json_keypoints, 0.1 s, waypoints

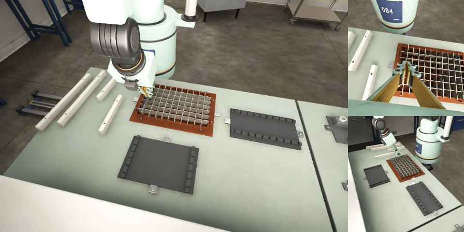R 423 115 68, -43 0 -90, 0 100 0, 1. Camera 909 310 581, -60 -10 -79, -20 98 3
{"arm": {"points": [474.6, 114.7, 176.8, 423.4, 104.3, 68.3, 423.5, 125.3, 68.3]}}

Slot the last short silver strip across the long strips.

{"arm": {"points": [473.8, 115.1, 174.1, 423.4, 104.9, 65.3, 423.5, 124.9, 65.2]}}
